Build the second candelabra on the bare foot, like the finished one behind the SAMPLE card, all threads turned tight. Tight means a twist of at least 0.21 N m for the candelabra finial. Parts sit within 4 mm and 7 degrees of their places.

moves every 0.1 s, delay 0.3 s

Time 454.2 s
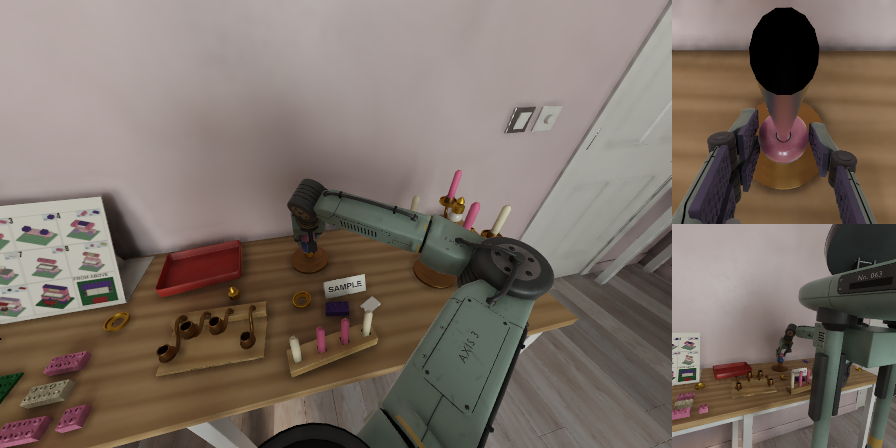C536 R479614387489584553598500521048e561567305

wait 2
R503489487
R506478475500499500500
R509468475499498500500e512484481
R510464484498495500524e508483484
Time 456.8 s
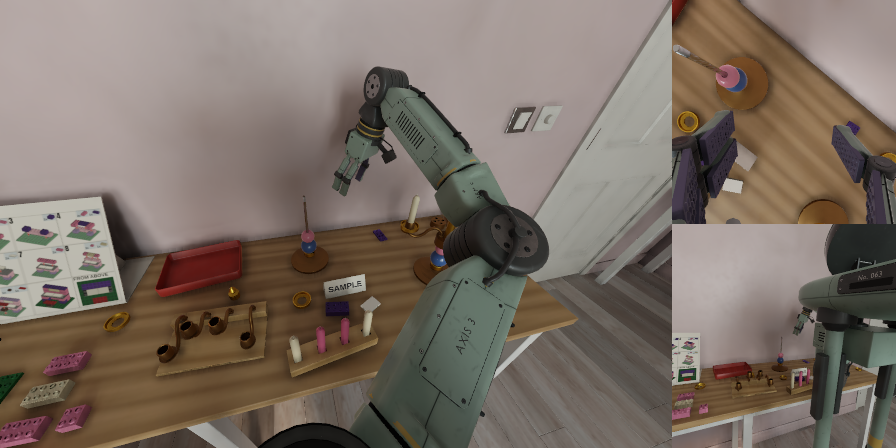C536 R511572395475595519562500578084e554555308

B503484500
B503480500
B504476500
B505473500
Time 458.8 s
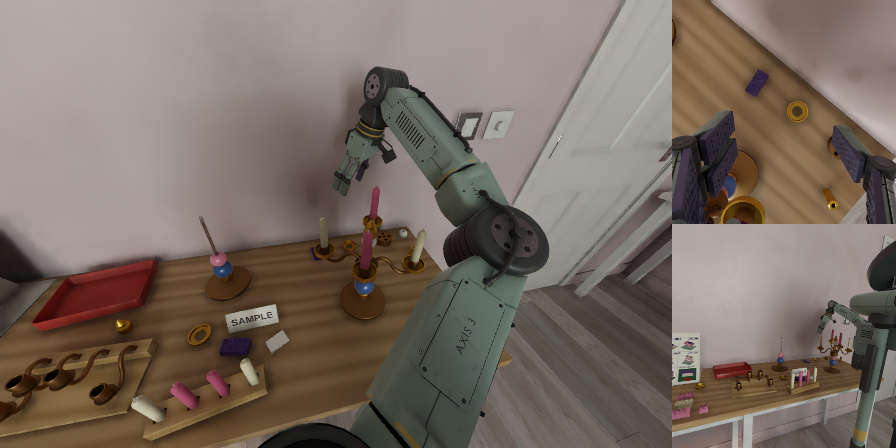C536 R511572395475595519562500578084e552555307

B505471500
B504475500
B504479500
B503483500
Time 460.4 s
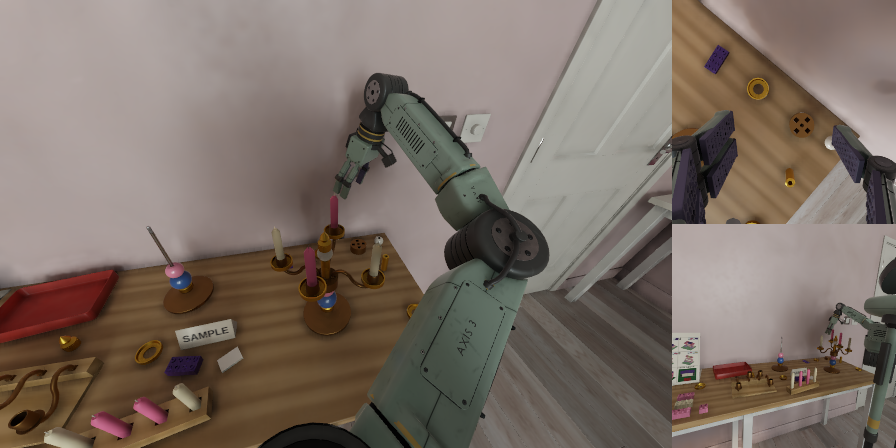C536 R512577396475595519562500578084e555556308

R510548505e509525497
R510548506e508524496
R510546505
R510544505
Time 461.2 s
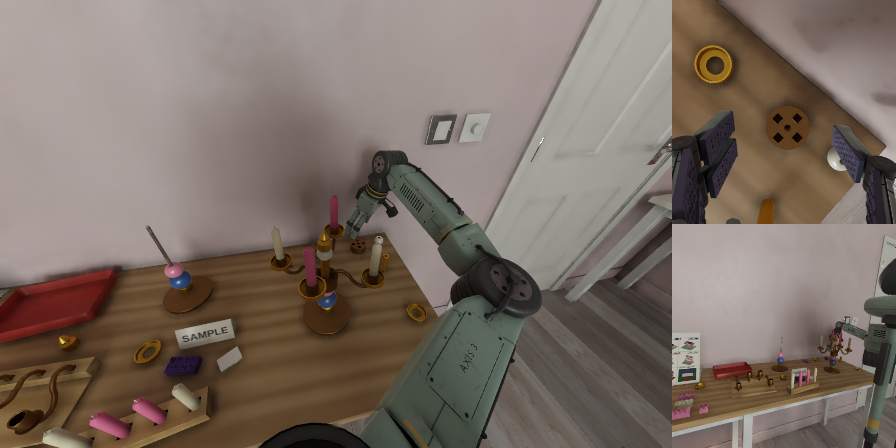C536 R520616401475595519561500579084e563578305

hold
hold
hold
R499514499500500500486e502502498
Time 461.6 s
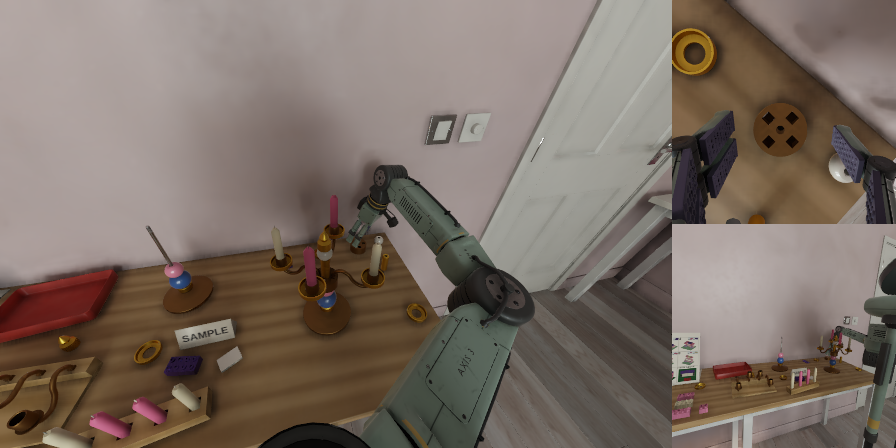C536 R522624402475595519561500579084e563584305

R499528498
R499529498
R499519499
R499509499
R500504500
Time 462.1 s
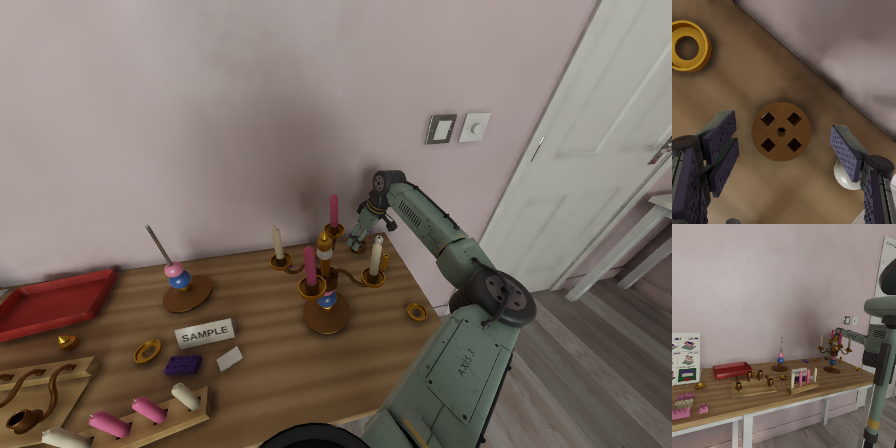C536 R522629401475595519561500579078e564585304

hold
R500500500500499499477
hold
R500499500500500500500
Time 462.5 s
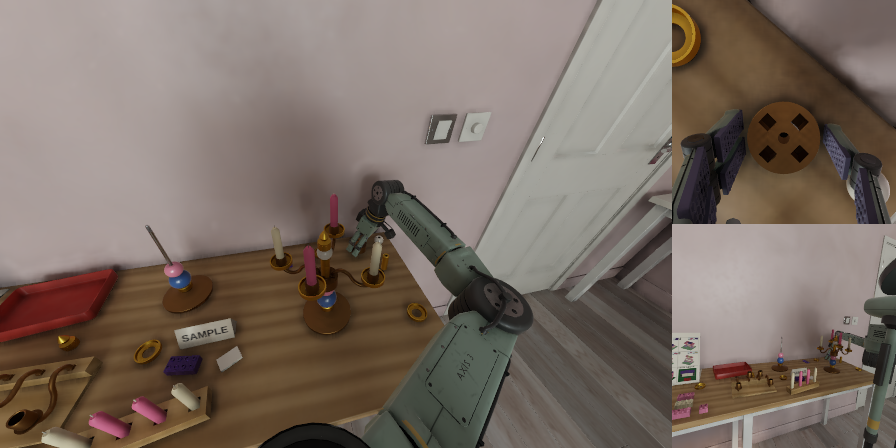C536 R522635401475595519561500579070e564588304

hold
hold
R500500500
hold
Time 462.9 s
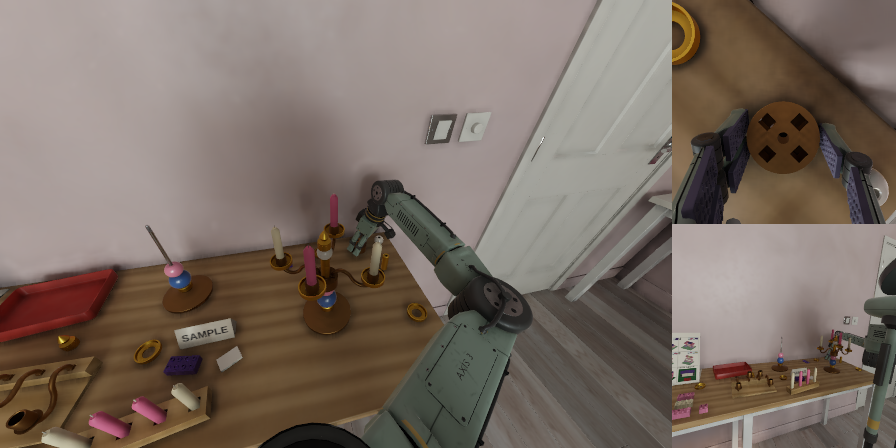C536 R522635401475595519560500580057e564588304

hold
R499487499
R498473498500501500500
R495460497500507500500e501478500
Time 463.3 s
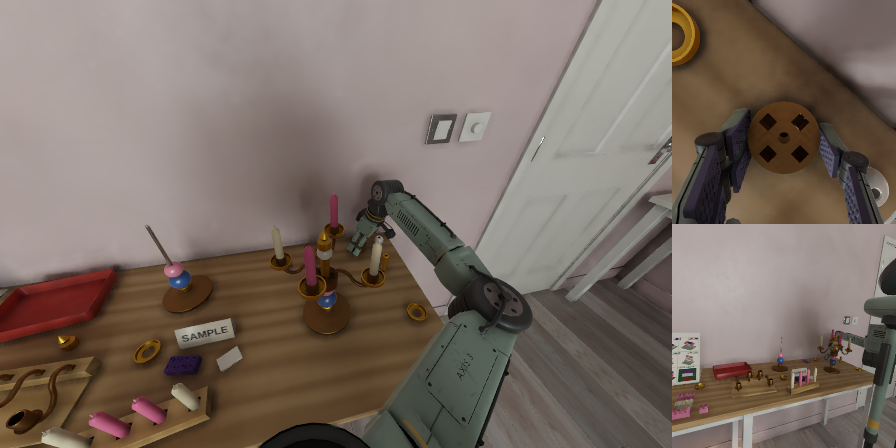C536 R522635401475595519561500580057e564588304

R492457495500513500500e502474498
R490454495500518500500e501473498
R491455494500519500500e500474498
R491456494500519500500e498474499
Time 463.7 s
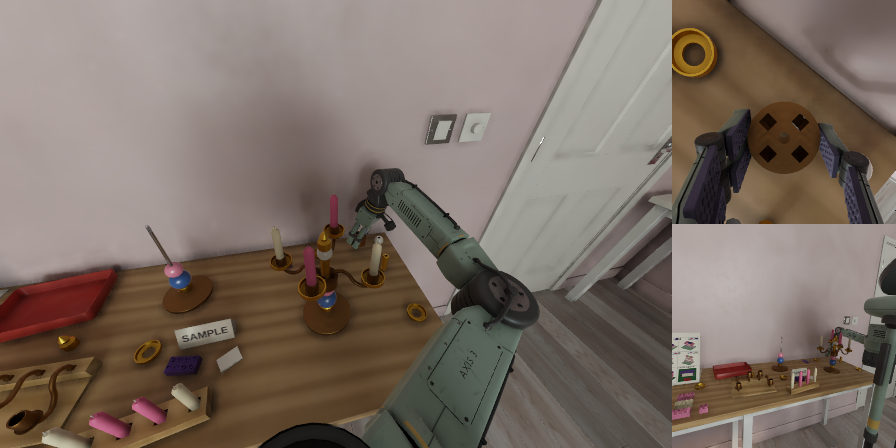C537 R520622399478595521568500573057e564582304

R491454495500519500500e496471499
R491455494500519500500e494471500
R491455494500520500500e492469500
R490455494500520501500e490469501
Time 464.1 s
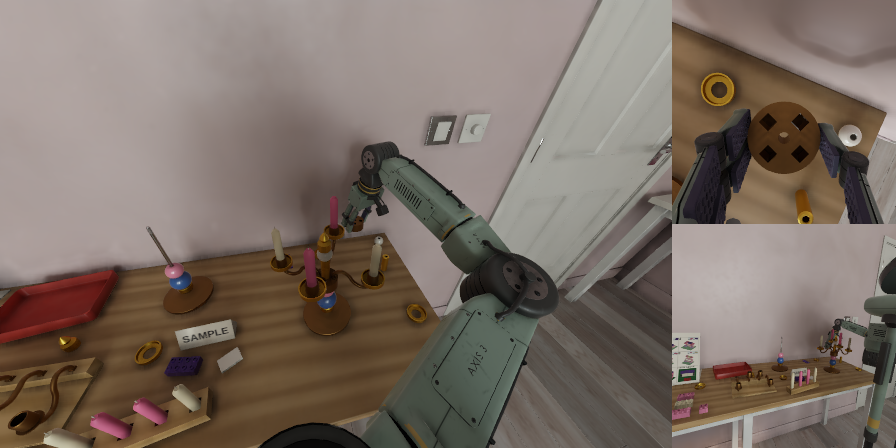C536 R516605397484595526584500554057e564573303

R489455494500520501500e488469501
R487457492500519500500e486469501
R482459489500519500500e484469501
R476466484500519500500e484472501
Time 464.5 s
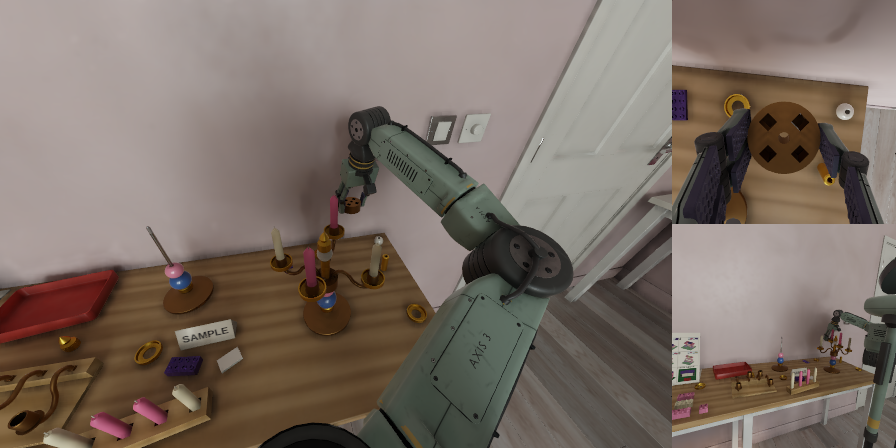C536 R512586395491595530596500527057e561560303

R471473481500520500500e483474501
R466483479500520500500e483477501
R464491477500519500500e483483504
R462498475500519500500e483495511
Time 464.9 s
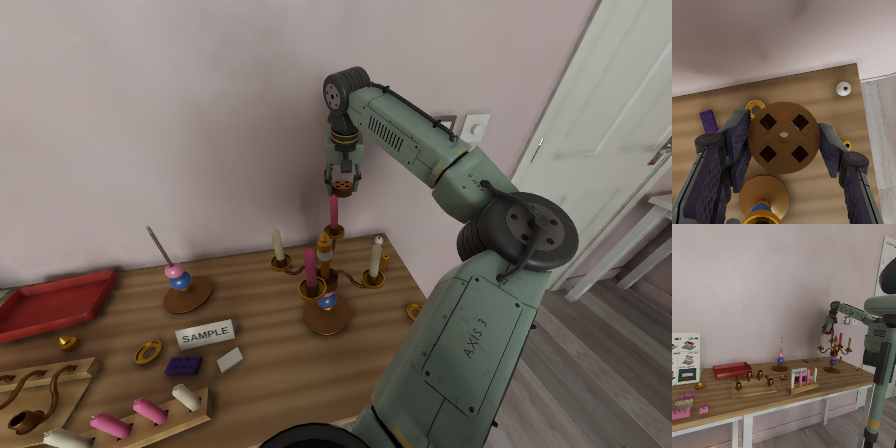C536 R503571389500595531600500499057e555547304

R463503476500519500500e482498514
R462506477500520500500e479493512
R463505477500520500500e477488509
R463505476500519501500e476488508
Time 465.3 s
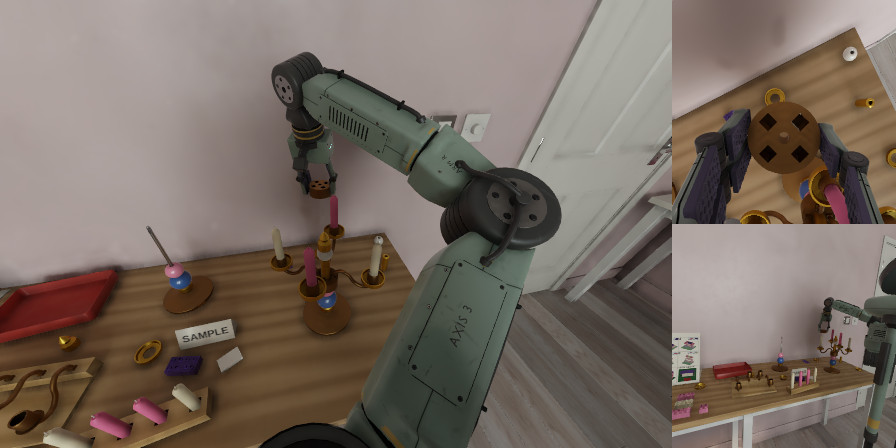C536 R488567380509595530596500470057e548540306

R465505477500518501500e475489508
R472504482500514501500
R481503488499510500500e485500508
R490501493499505500500e492503506
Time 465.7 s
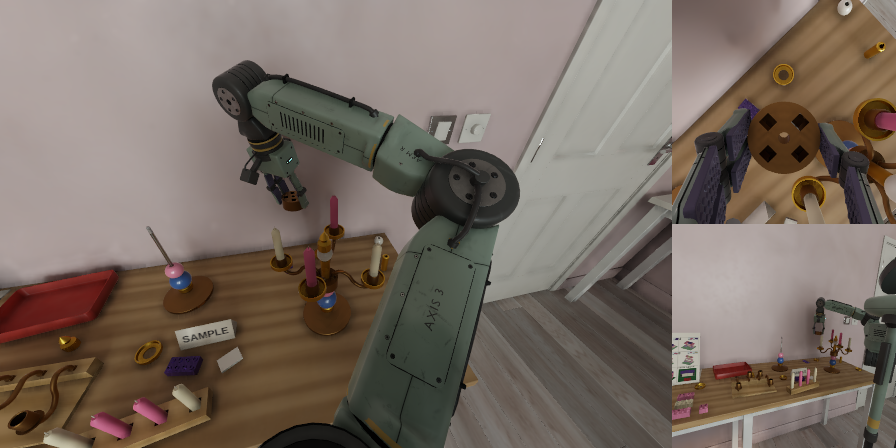C536 R472570370518595526583500444057e538537310

hold
hold
hold
B499502500
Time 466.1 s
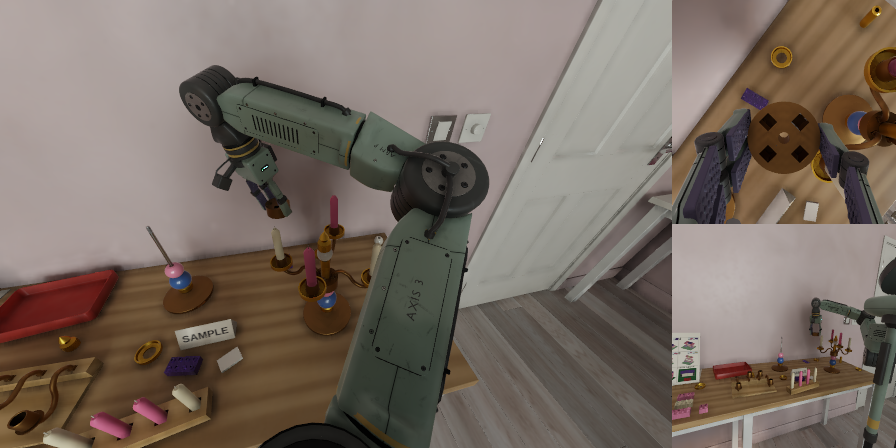C537 R464572365520595523576500435057e531535313

B497507500
B495514500
B492521500
B489528500
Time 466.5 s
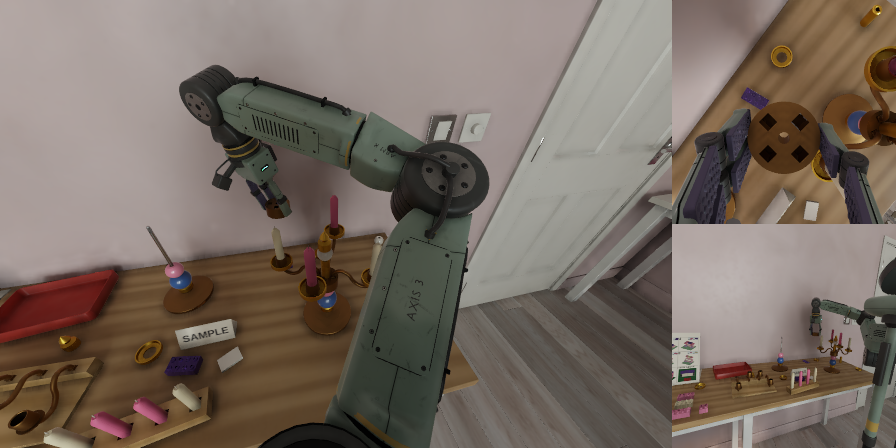C537 R465572365520595523576500435057e531536314

B487533500
B486536500
B484539500
B484540500
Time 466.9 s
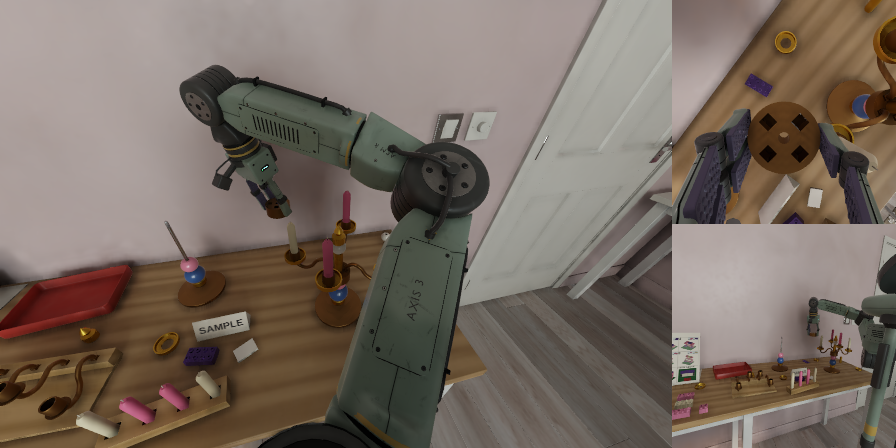C537 R465572365520595523576500435057e533536314

B484540500
B485538500
B486535500
B488530500
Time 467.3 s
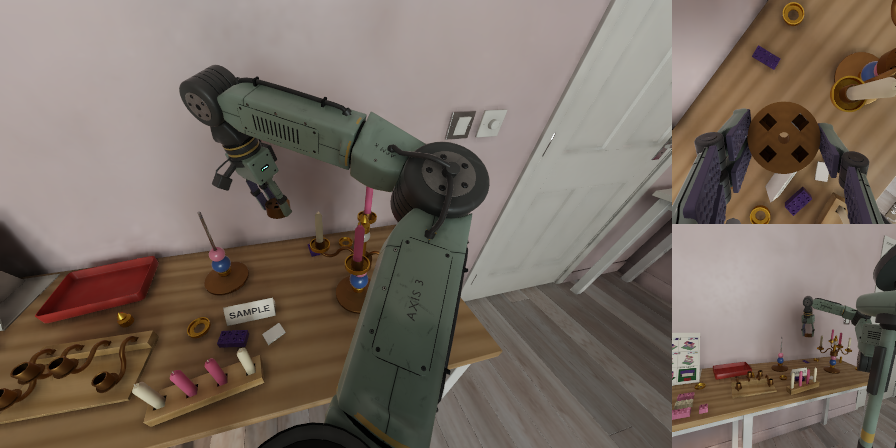C536 R465571365520595523576500435057e533536315

B491524500
B493517500
B496510500
hold
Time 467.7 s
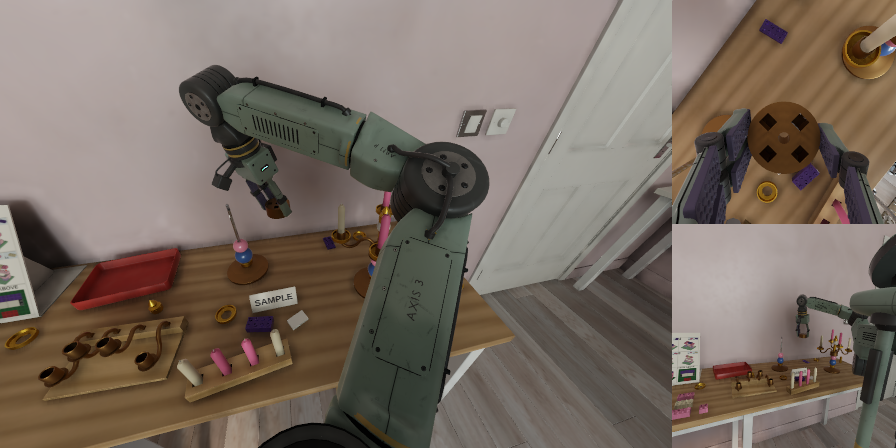C536 R465571365520595523576500435057e531536314

hold
hold
hold
hold
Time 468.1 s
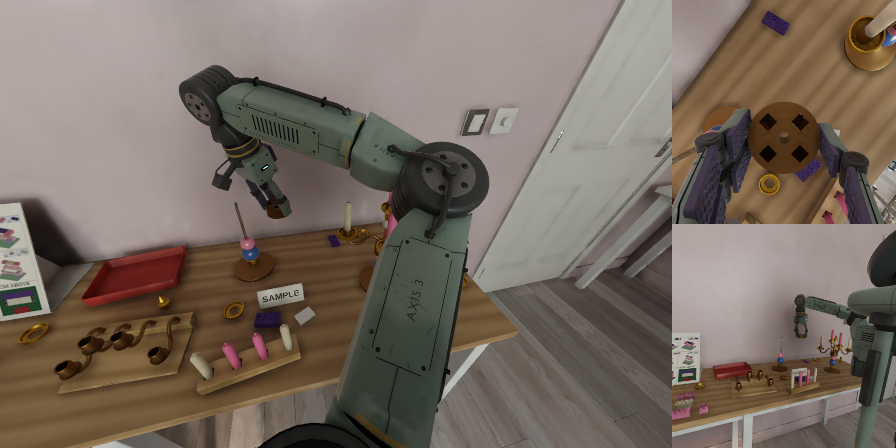C536 R465571365520595523576500435057e531536313

hold
R485497512500501500500
R469496524
R461496530500502500500
R462496530
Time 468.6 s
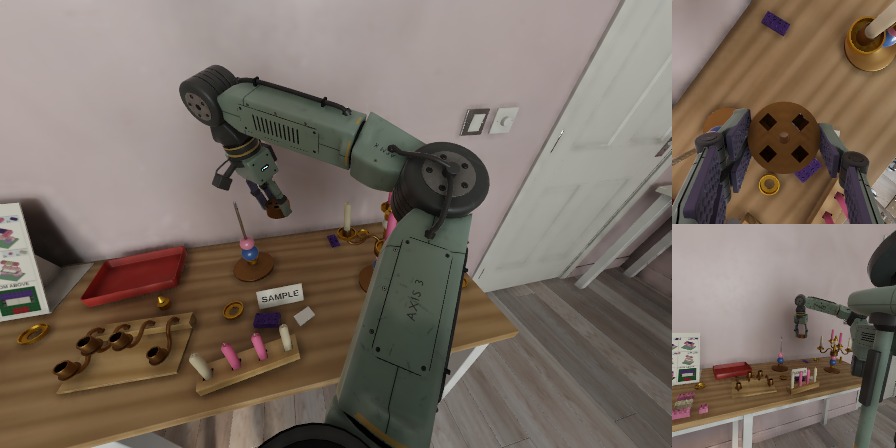C536 R465572365520595523576500435057e531536313

R464495528502501500500e453501511
R467496525502501500500e457501507
R473496521e463502505
R482497514501501500500
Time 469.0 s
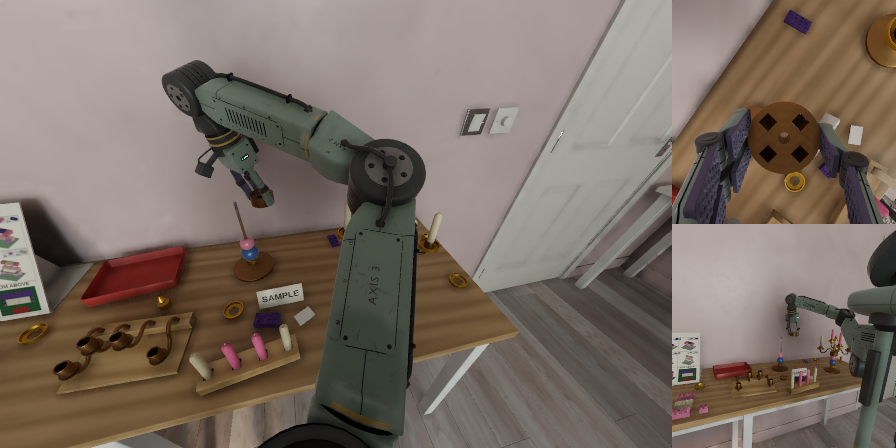C536 R451570377521595521574499433057e513537321

R491498508
hold
R500499500
hold
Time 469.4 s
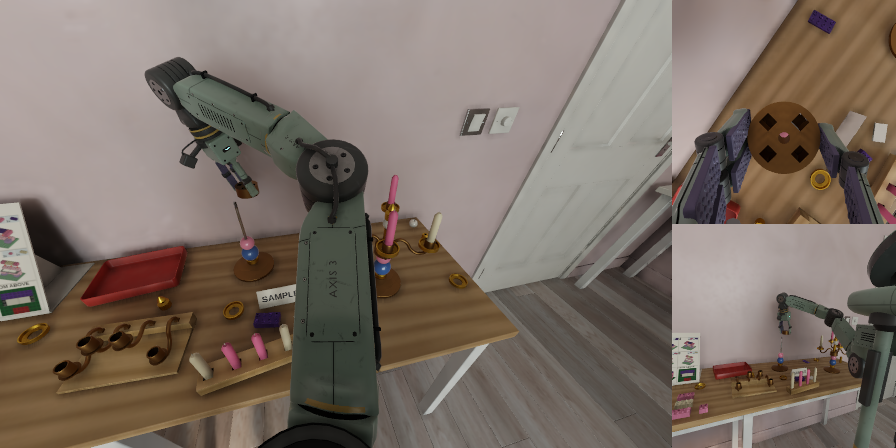C537 R440569386521595522573499431057e498538323

hold
hold
R492500491
R484502483
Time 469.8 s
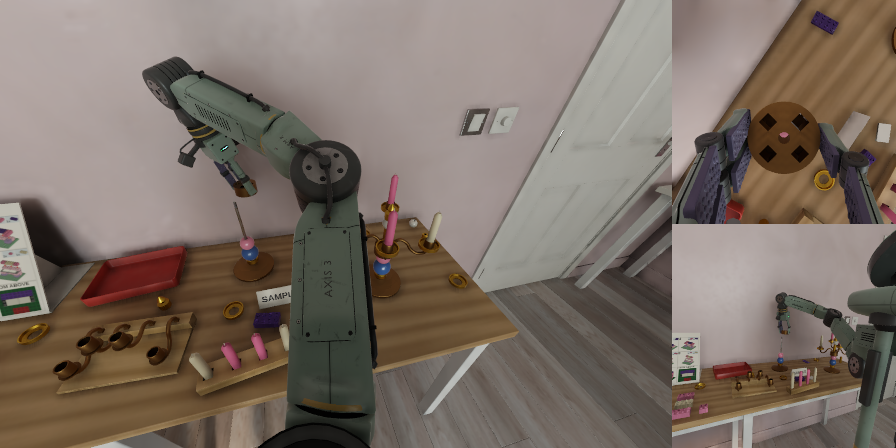C536 R439569386521595523573500431057e497538324

R482503482
R487503487
R493504493499500501500
R497505497
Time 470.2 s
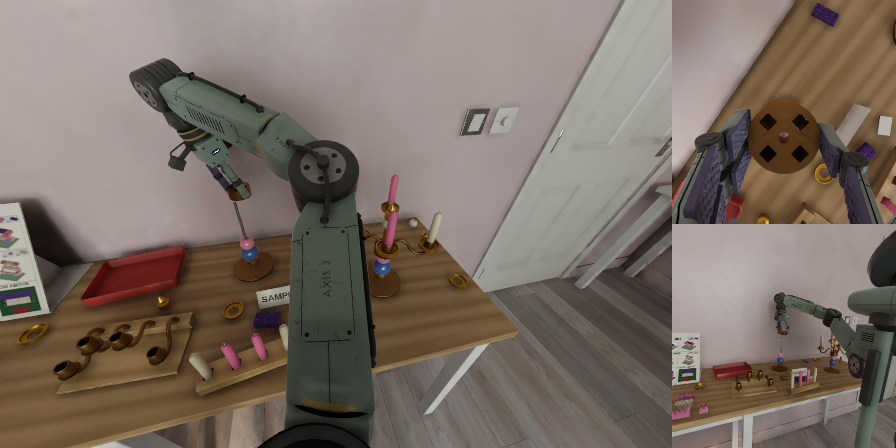C536 R434570381522595523573500431057e495538324

R500507499
R500509500e504501500
R500515500
R500521500501500499506
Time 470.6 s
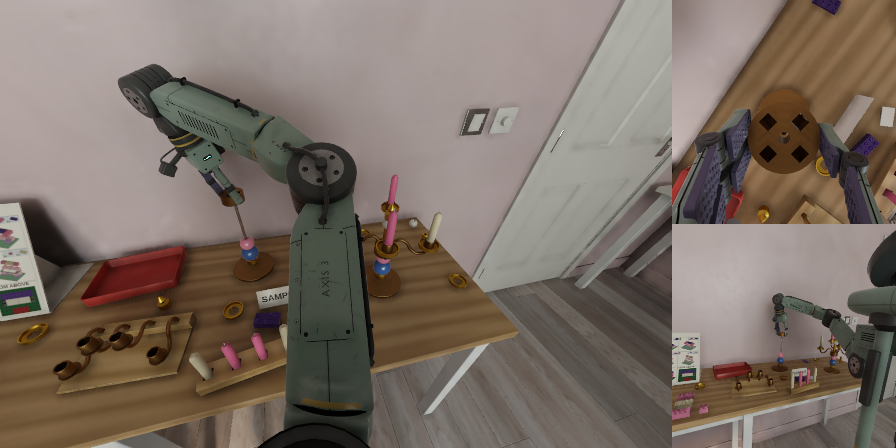C536 R432573379521595522573500431057e495539324

R500530500506500495500
R499535499511500490500
R498537498513499488500e494504502
R498538498512500489500e491504502
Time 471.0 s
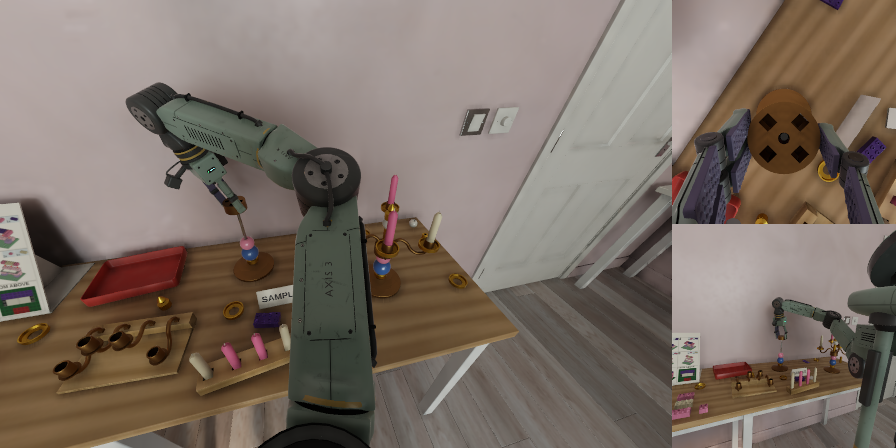C536 R432582379524594525573500431057e497542326

R499537499507500494500e495509504
R499534499e498513506
R500524500
R500512500
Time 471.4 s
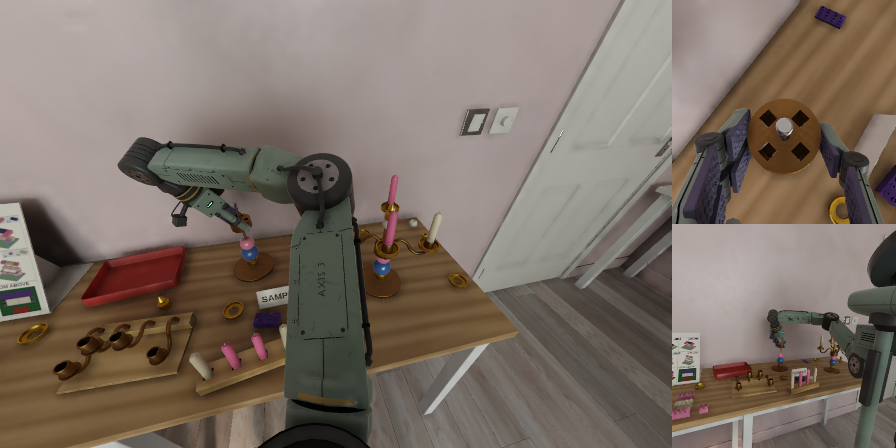C536 R431596379537584539573500431057e495543326

hold
hold
hold
R500499499
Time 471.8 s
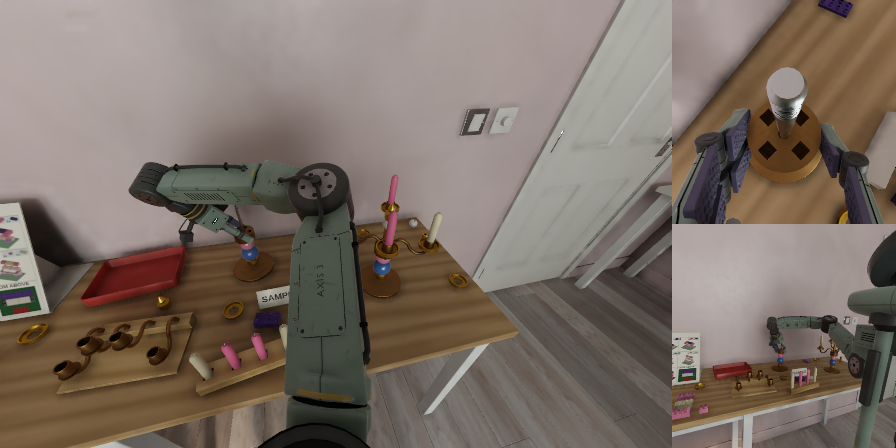C536 R431605379537584540573500432057e495548328

R500500499500500500519
hold
hold
hold
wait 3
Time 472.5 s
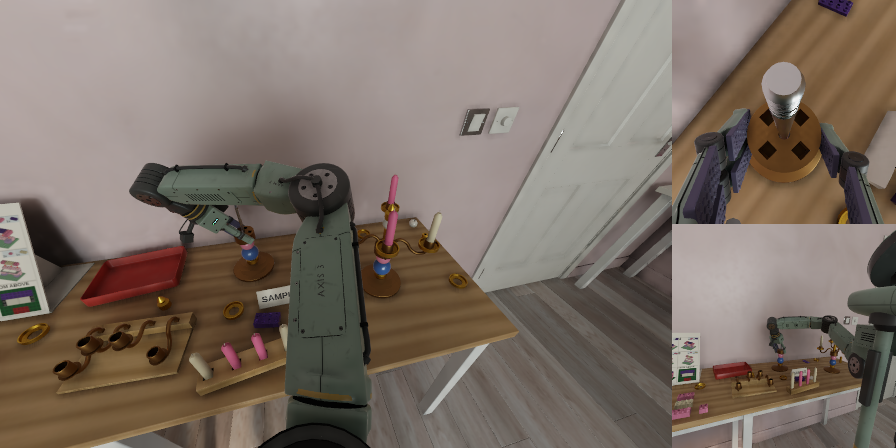C536 R431605379537584539573500432057e495548328

hold
hold
hold
R490490490
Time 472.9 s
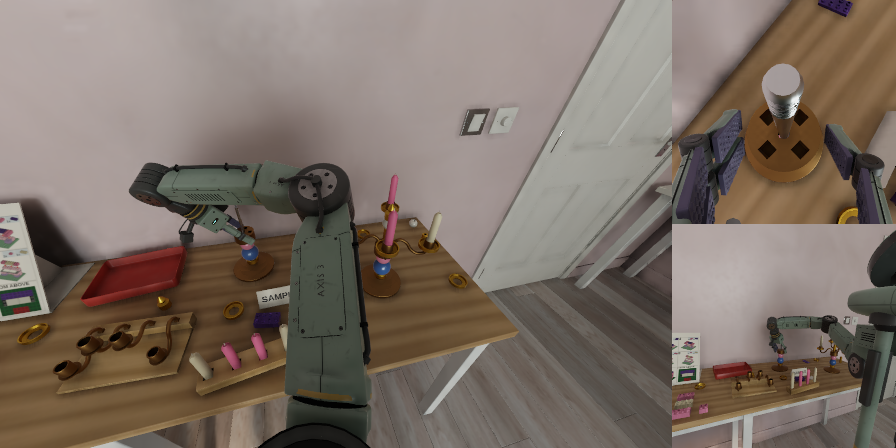C536 R431605379537584540573500432076e495548328

R481481479
R480477471
R485479468500500500471e491486493
R496483463498499501500e503485493
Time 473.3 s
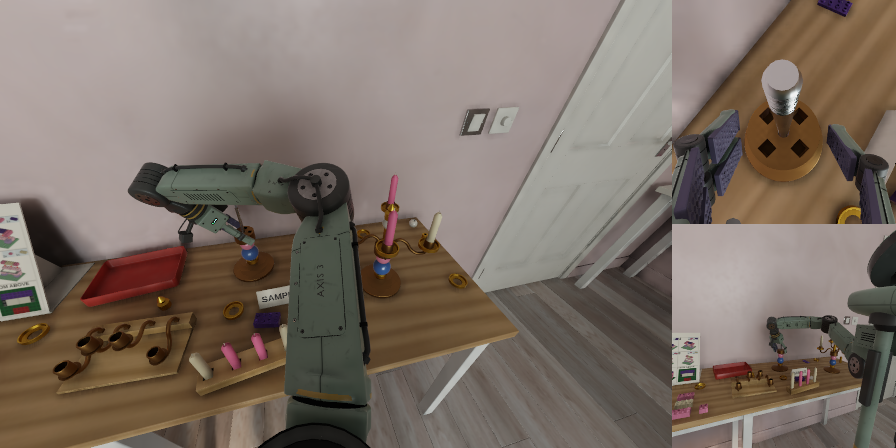C537 R430604377537584539573500431076e494547328

R506486455497499502500e515485493
R514488453496499503500e523487494
R518488455496499503500e526489494
R527487465496499503500e533491493
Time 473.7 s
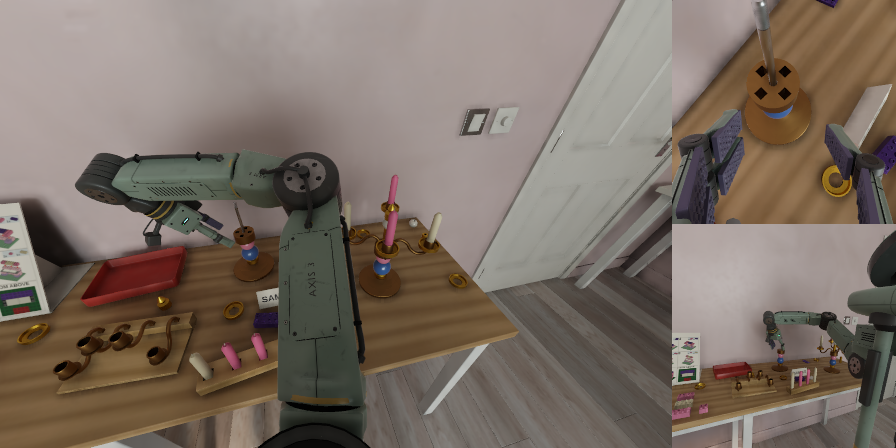C536 R424594361535585539574500432065e493540325

R537486476495499503500e543492491
R544486491495499503500
R547487502495499503500
R545489510496499502500
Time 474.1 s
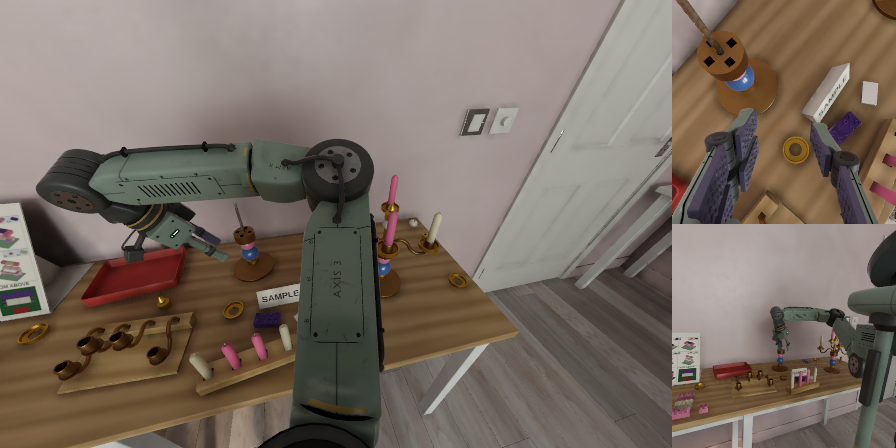C536 R433589344530588536575501434047e508536322

R543490513496499502500
R534493512e532506489
R523495509498500501500e521503491
R511497505
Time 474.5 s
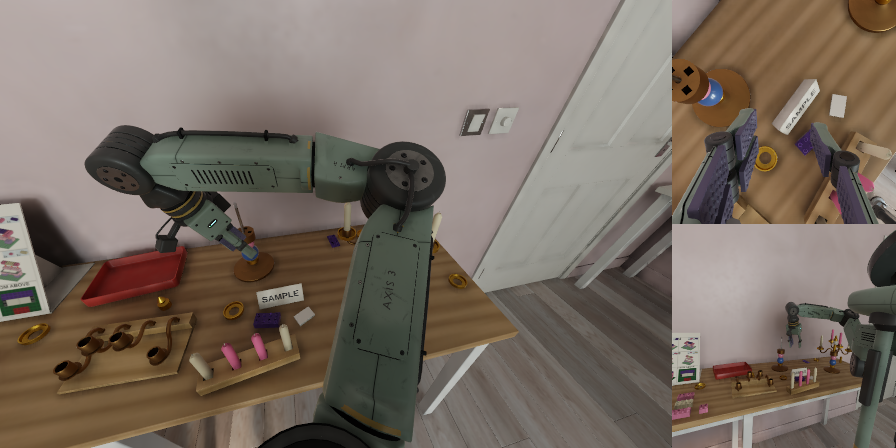C536 R450584344526591532576501436047e524537318

R504499502
hold
hold
B500499500
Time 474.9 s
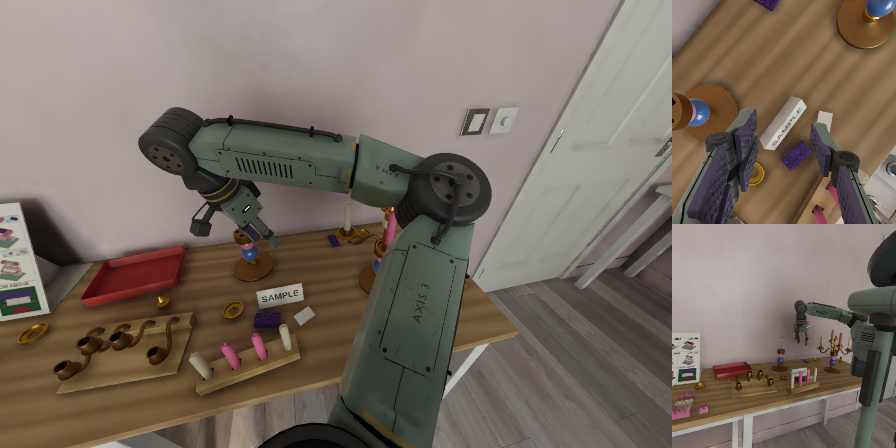C536 R461581348524593529577500436047e534539315

B503495500
B508487500
B513479500
B517471500
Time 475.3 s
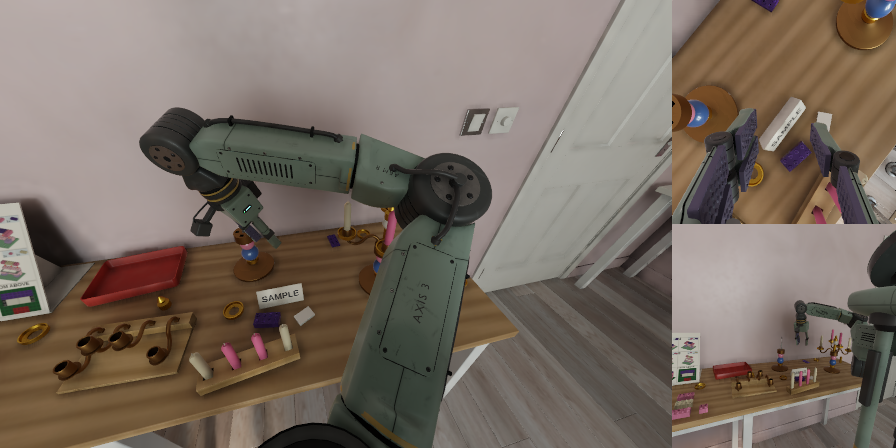C536 R461581348524593529577500436047e534539315

B520466500
B523463500
B523463500
B521466500
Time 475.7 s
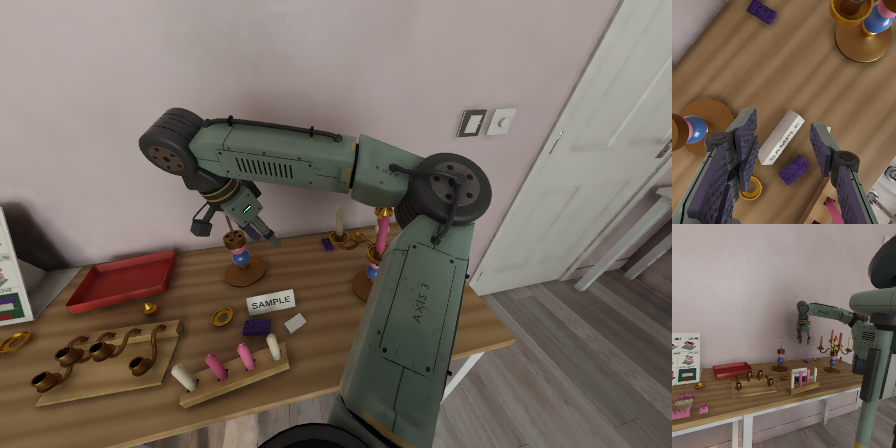C536 R461581348524593529577500436047e534539315

B517471501
B514477500
B508486500
hold
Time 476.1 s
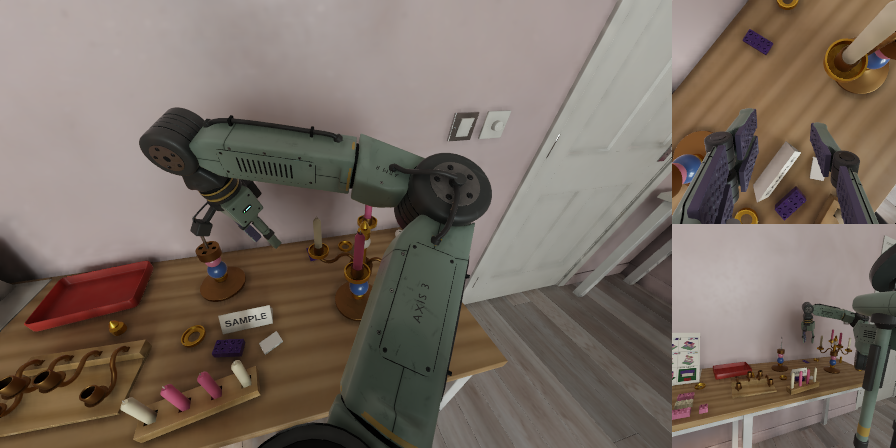C537 R461582348524593529577500436047e534539314

hold
hold
hold
hold
